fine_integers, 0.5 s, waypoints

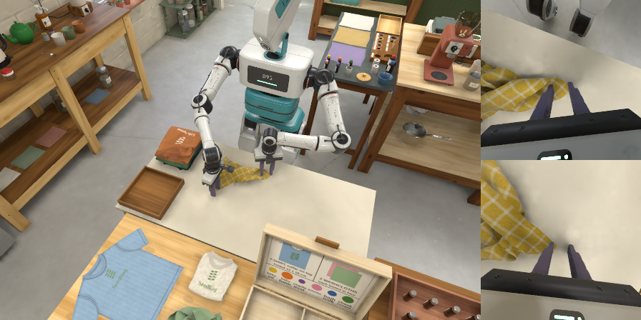R 591 -70 813, 0 0 -100, 100 0 0, 36. L 389 114 813, 0 0 -100, -50 87 0, 36. Base. Camera 1292 377 2018, -59 -26 -76, -41 91 0
59056,-6965,81328,-22213,-22162,11,3562,38910,11412,81321,-8100,30324,-8,3588,0,0,0

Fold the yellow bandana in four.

59079,-6961,81221,-22215,-22175,3,3562,38907,11421,81125,-8063,30355,-5,3181,-6,0,0
